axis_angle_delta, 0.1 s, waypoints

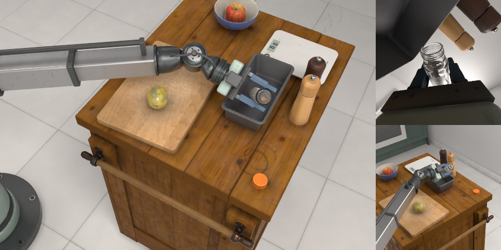R 1005 481 1019, 98 3 -21, 11 79 61, 47. Camera 1169 -236 1858, -29 52 -81, 87 50 1

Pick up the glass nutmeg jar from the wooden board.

position: 0.0 0.0 0.4; rotation: -0.98 -0.04 0.19 17.9; gripper: 3.7
